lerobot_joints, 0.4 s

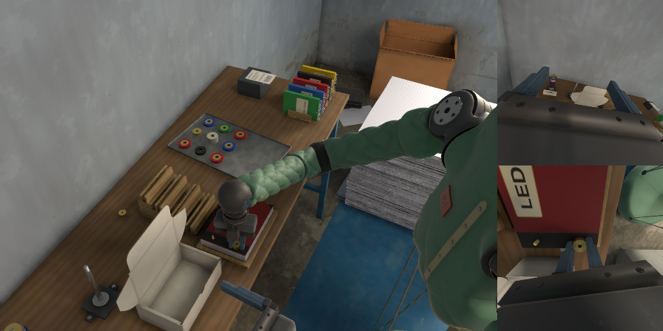R joints 35 33 -43 119 -128 116 156, 633 -139 66, 0 -1 -100, -99 13 0, 23. L joints 27 29 17 141 -122 78 13, 629 324 506, 88 -48 -7, -47 -88 12, 110. Torso joints 723. Base. Camera 543 626 1116, 5 -72 -69, -100 -6 -1
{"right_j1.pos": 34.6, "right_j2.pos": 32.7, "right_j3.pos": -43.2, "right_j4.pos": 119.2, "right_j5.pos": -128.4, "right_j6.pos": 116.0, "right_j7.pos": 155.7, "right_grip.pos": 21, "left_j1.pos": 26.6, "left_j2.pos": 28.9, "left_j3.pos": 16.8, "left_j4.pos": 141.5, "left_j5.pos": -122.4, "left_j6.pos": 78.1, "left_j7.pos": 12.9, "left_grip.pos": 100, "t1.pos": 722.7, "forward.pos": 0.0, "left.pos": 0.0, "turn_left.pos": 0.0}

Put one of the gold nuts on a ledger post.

{"right_j1.pos": 34.5, "right_j2.pos": 32.6, "right_j3.pos": -43.2, "right_j4.pos": 119.1, "right_j5.pos": -128.6, "right_j6.pos": 116.0, "right_j7.pos": 156.2, "right_grip.pos": 30, "left_j1.pos": 26.6, "left_j2.pos": 28.9, "left_j3.pos": 16.7, "left_j4.pos": 141.4, "left_j5.pos": -122.4, "left_j6.pos": 78.1, "left_j7.pos": 12.9, "left_grip.pos": 100, "t1.pos": 722.5, "forward.pos": 0.0, "left.pos": 0.0, "turn_left.pos": 0.0}
